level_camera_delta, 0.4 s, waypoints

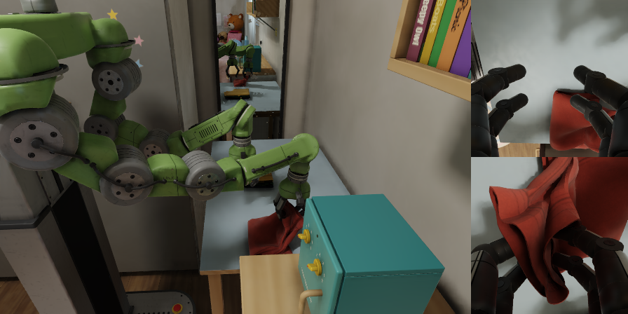R 155 609 702, -12 99 0, -99 -12 -3, 1, tips 18 -10 143, 18 7 143, -18 8 143, -18 -8 143. L 13 555 839, 0 100 0, 100 0 4, 50, tips 19 33 146, 18 -33 146, -18 -33 147, -18 33 146. Base. Camera 1444, -1 48 88, 100 2 0

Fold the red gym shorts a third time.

R513523500500500500499t500527483i500463473m500463473r500538473 L500500500500500500501t500500500i500500500m500500500r500500500 B500500500
